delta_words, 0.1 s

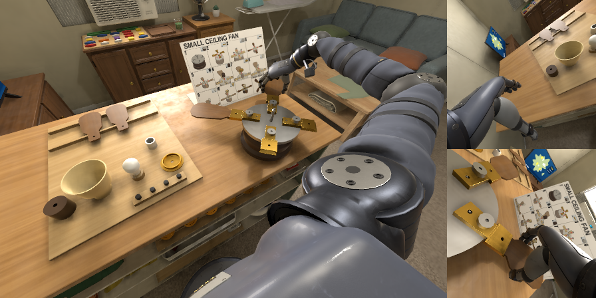R 213 407 664, 6 97 23, -98 1 21, 69, tips 14 4 125, 23 87 126, 6 89 125, -10 43 56, -22 42 50. L -465 281 -36, 0 100 0, 64 0 -77, 96, tips 15 12 123, 21 -106 124, 4 -106 125, -13 -107 122, -28 -104 102. Base. Head -40 50. Camera 530, 0 77 64, 100 0 0

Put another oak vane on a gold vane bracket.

R near 1 tipaway 0 open 2t500498500i500503500m500502500r500500500l501499501 L right 0 B500500500 E500500
